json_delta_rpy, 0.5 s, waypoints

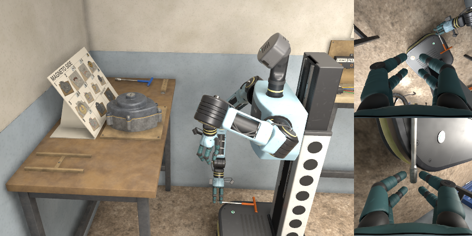R 220 -198 256, 1 50 -87, 2 87 50, 23, tips 19 -20 131, 19 19 131, -19 19 131, -19 -20 131. L 300 0 691, -1 -1 -100, -62 -79 1, 22, tips 18 20 131, 19 -19 131, -19 -19 131, -19 19 131. Base. Camera 375 1163 1520, 5 -88 -47, -100 -6 0

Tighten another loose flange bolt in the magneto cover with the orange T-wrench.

{"right": {"position": {"x": 0.4, "y": 1.4, "z": -2.6}, "grip": 0.11, "thumb": {"thumb_x": 0.0, "thumb_y": 6.0, "thumb_z": 0.0}, "index": {"index_x": 0.0, "index_y": -6.0, "index_z": 0.0}, "middle": {"middle_x": 0.0, "middle_y": -5.0, "middle_z": 0.0}, "ring": {"ring_x": 0.0, "ring_y": 5.0, "ring_z": 0.0}}, "left": {"position": {"x": 0.0, "y": 0.1, "z": -0.1}, "middle": {"middle_x": 0.0, "middle_y": -0.4, "middle_z": 0.1}, "ring": {"ring_x": 0.0, "ring_y": -0.7, "ring_z": 0.1}}, "base": {"forward": 0.2, "left": 0.0, "turn_left": 0.0}}
